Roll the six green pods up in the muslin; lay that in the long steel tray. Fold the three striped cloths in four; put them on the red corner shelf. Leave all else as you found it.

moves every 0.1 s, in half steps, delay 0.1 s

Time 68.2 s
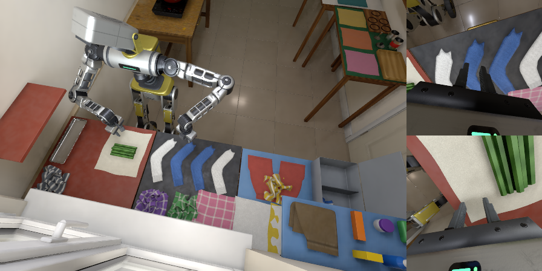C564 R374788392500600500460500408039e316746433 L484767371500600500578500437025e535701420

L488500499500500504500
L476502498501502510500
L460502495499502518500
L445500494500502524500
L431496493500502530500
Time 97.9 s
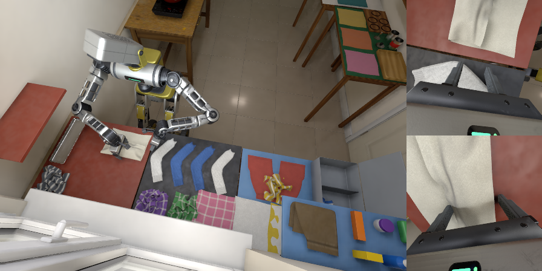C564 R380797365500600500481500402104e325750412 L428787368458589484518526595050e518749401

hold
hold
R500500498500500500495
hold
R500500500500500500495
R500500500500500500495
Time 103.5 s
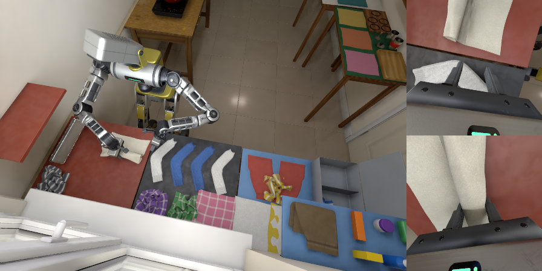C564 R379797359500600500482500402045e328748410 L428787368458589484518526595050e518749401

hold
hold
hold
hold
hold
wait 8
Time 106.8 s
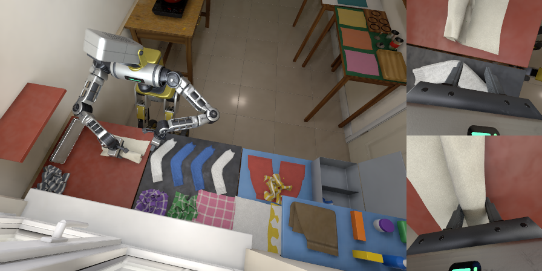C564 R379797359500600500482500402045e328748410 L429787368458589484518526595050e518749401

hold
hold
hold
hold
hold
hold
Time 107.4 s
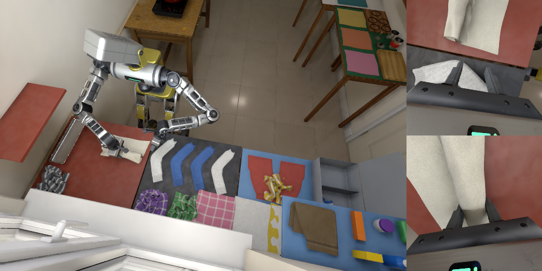C564 R379797359500600500482500402045e328748410 L429787368458589484518526595050e518749401

hold
hold
hold
hold
hold
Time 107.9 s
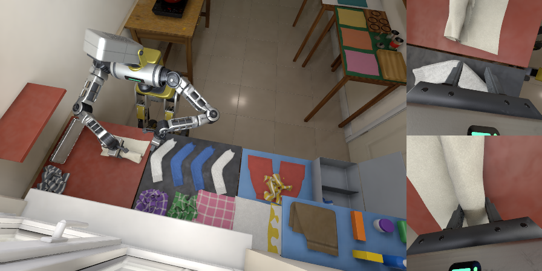C564 R379797359500600500482500402044e328748410 L429787368458589484518526595050e518749401

hold
hold
hold
hold
L480502507496498496491
L459506515490498495474
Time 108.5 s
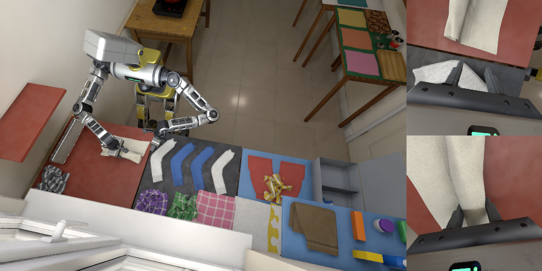C564 R379797359500600500482500402045e328748410 L429787368458589484518526595050e518749401

L437508523483498493500
L426508528481496491486
L418508528479494492500
L418510526479494490500
L417510518481492487500
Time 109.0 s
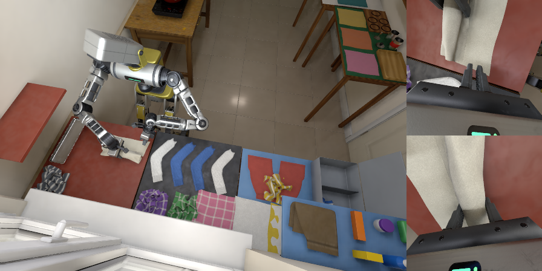C564 R379797359500600500482500402045e328748410 L411789374465588469517539591010e500760392

L415510510483490485490
L414510508485490483500
L418510508485490483500
L438514505487490487500
L462516503493492488500
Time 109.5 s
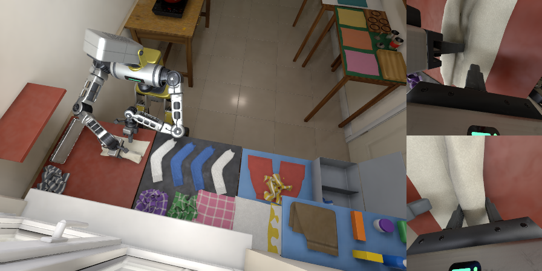C564 R379797359500600500482500402045e328748410 L388792378482586452516551585000e465766386

L484516499497496492500
L494512498498498496500
L498508500
hold
L500500500502500500500
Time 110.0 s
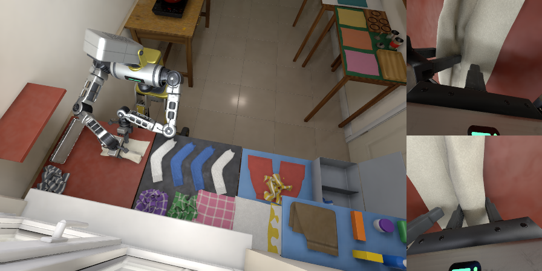C564 R379797359500600500482500402045e328748410 L383795378490585448516553583000e456766387

hold
hold
L500502500
L500506500
L500510498
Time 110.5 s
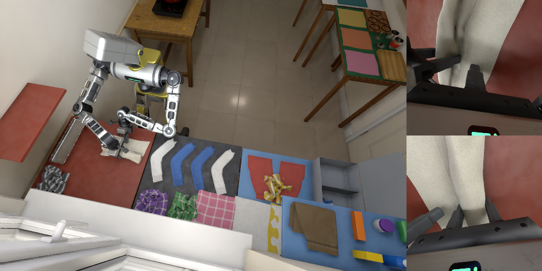C564 R379797359500600500482500402045e328748410 L383796378490585448516553584000e456766387

L500506498
hold
hold
L500502500
hold
L500502502
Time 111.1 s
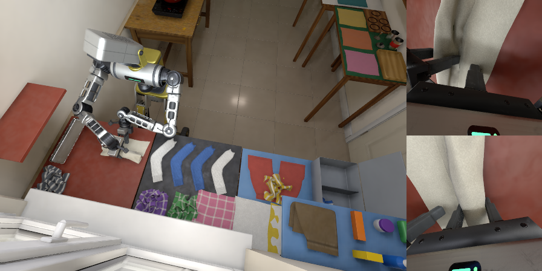C564 R379797359500600500482500402045e328748410 L383797378490585448516553584000e456767388

L503502508
L503502514
L503502516
L503504518
L503504518
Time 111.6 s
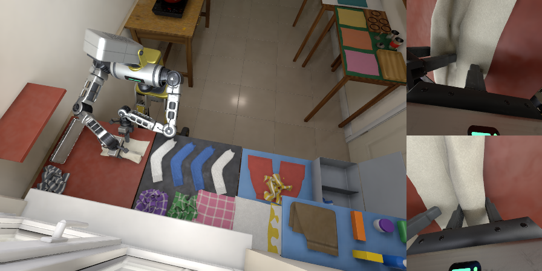C564 R379797359500600500482500402045e328748410 L383797380490585448516553583000e456768388

L503504518
L503506518
L503506520
L504504522
L503506520
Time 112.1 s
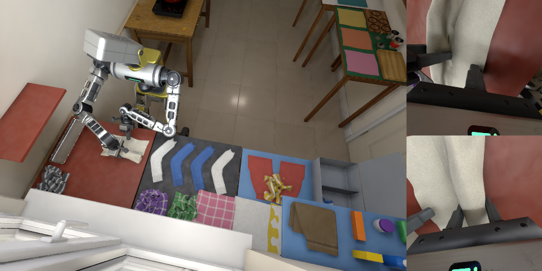C564 R379797359500600500482500402045e328748410 L384797385489584448516554583000e456769389

L503506520
L503506520
hold
hold
hold
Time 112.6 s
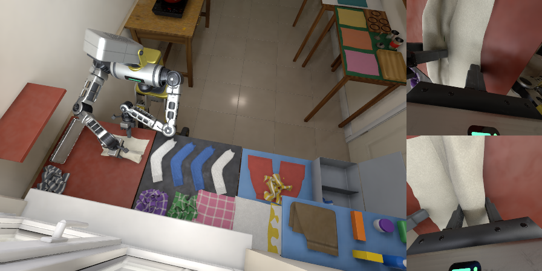C564 R379797359500600501482501402045e328748410 L385797388489584448515554583000e455770390

R500502500498500502510
R500500502
R500500502500500500500
R500500500500500500497
R498500494
R497498488
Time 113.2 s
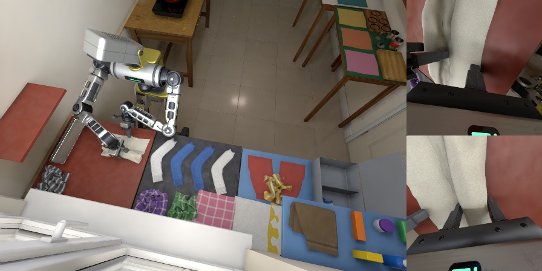C564 R379797359499600500482500402055e328748410 L385797388489585448516553583000e455770391

R497498486
R499498486
R497500484
R497500484
R497500486500500500503
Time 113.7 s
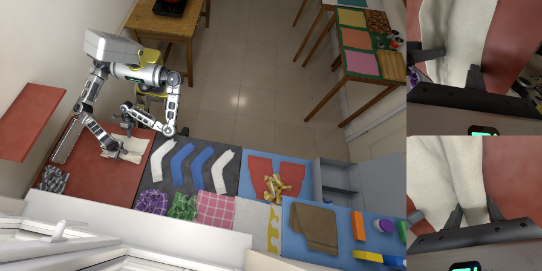C564 R378797356499600500482500402052e329747409 L385797389489585448516553583000e455770391

R497500486
R497500486
R497500486
R499500486
R499500488
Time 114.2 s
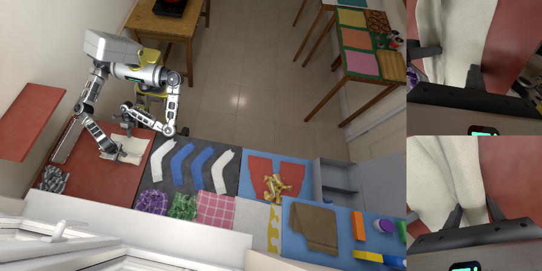C564 R377797352499600500482500402055e331746407 L385797389489585448516553583000e455770391

R499500492
hold
hold
hold
hold
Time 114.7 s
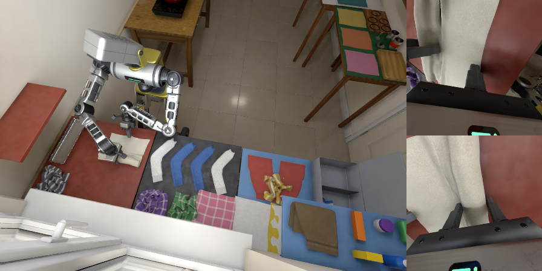C564 R377797351499600500482500402055e332746407 L385797389489585448516553583000e455770391

hold
hold
hold
R500502500500500500496
hold
R500502498500500500496
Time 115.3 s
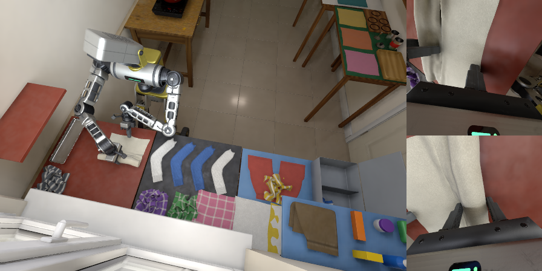C564 R377797351499600500482500402054e332746407 L385797389489585448516553583000e455770391

R500502498500500500496
hold
R498502500500500500496
hold
R500502498500500500496
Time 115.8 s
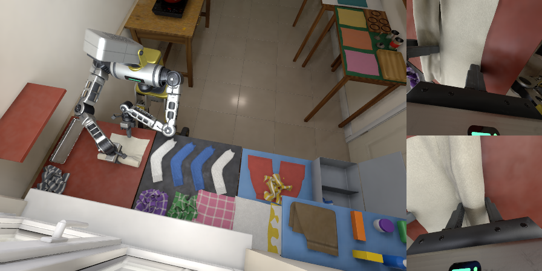C564 R377797351499600500482500402046e332746407 L385797389489585448516553583000e455770391

R500502498
R500504500500500500496
hold
R500504500500500500505
hold
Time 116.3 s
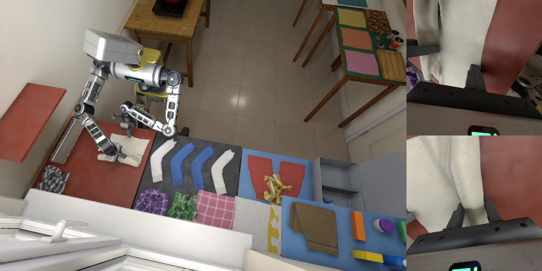C564 R377797350499600500482500402045e333746407 L385797389489585448516553583000e455770391

hold
hold
L504496502502502500510
L508486501504502502500
L512478499508504503500
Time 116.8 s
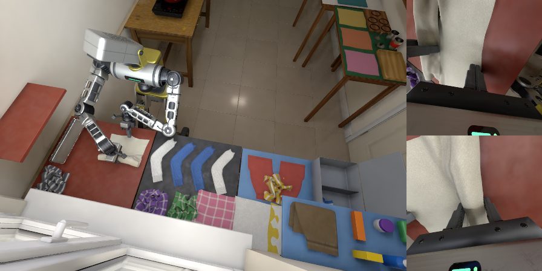C564 R377797350500600500482500402044e332746407 L385796389489585448516553583009e455770390

L516470493510504505512
L532470478517504507500e550474472
L547474458523506508512e581452460
L554476450527506508500e599438461
L554476450529504510513e599450481
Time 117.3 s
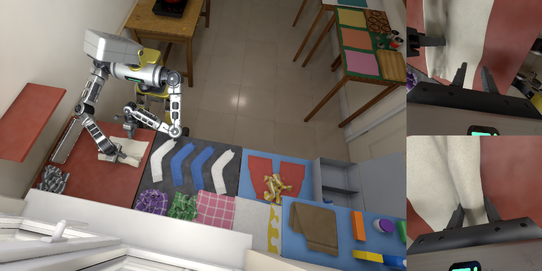C564 R377797350500600500482500402044e332746407 L393789384482590461517542589034e467764385

L554478448529504510500
L556480448527504510512
L556478448527504510500
L552480450527504508505
R500500500500500500505 L541484461521504507500
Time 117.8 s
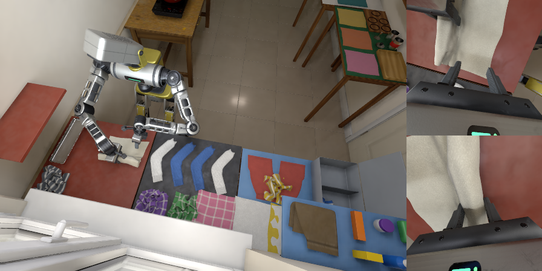C564 R377797350500600500482500402043e332746407 L408783370472595487518519597059e491754384

L528488474514502505500
R498500498500500500505 L515494487
L504498496502500500500
R500500500498500500505 L500500500
hold
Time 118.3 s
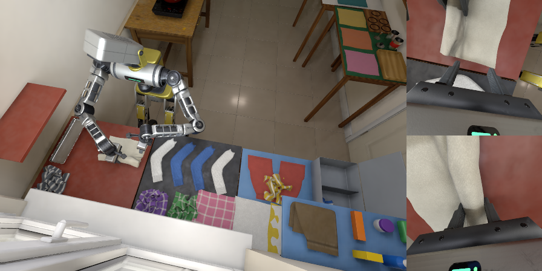C564 R377797350500600501482500402040e332746407 L415780363468595499519508598064e497752385

hold
hold
hold
hold
hold
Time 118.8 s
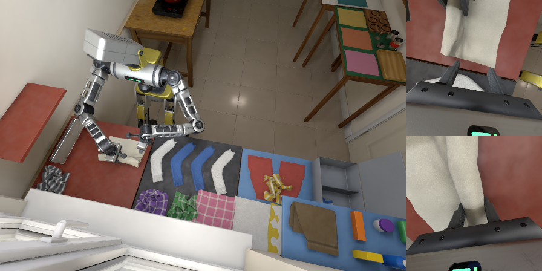C564 R377797350499600500482500402040e332746407 L415780363469595498519508598064e497752385

hold
hold
hold
hold
hold
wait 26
